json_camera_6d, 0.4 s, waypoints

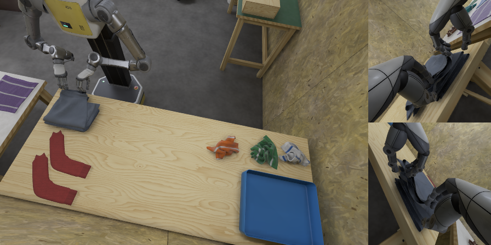R -858 -267 1251, -15 79 59, 39 59 -70, 31, tips 15 27 134, 25 74 135, 6 74 135, -11 74 131. L -723 -248 1254, -15 79 59, 55 -43 72, 21, tips 16 -34 134, 24 -72 135, 6 -71 135, -11 -69 131. Base. Camera 1150, 8 -42 -90
{"right": {"position": [-0.858, -0.267, 1.251], "rotation": [0.909, -0.126, 0.398, 0.391, 0.593, -0.704], "gripper": 0.031, "thumb": [0.015, 0.027, 0.134], "index": [0.025, 0.074, 0.135], "middle": [0.006, 0.074, 0.135], "ring": [-0.011, 0.074, 0.131]}, "left": {"position": [-0.723, -0.248, 1.254], "rotation": [-0.820, -0.435, 0.372, 0.551, -0.426, 0.717], "gripper": 0.021, "thumb": [0.016, -0.034, 0.134], "index": [0.024, -0.072, 0.135], "middle": [0.006, -0.071, 0.135], "ring": [-0.011, -0.069, 0.131]}, "base": [0.000, 0.000, 0.000]}

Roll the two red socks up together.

{"right": {"position": [-0.857, -0.271, 1.253], "rotation": [0.909, -0.128, 0.396, 0.390, 0.597, -0.701], "gripper": 0.031, "thumb": [0.015, 0.027, 0.134], "index": [0.025, 0.074, 0.135], "middle": [0.006, 0.074, 0.135], "ring": [-0.011, 0.074, 0.131]}, "left": {"position": [-0.723, -0.251, 1.256], "rotation": [-0.821, -0.433, 0.372, 0.551, -0.432, 0.714], "gripper": 0.030, "thumb": [0.014, -0.027, 0.135], "index": [0.025, -0.073, 0.135], "middle": [0.006, -0.074, 0.136], "ring": [-0.011, -0.074, 0.131]}, "base": [0.000, 0.000, 0.000]}
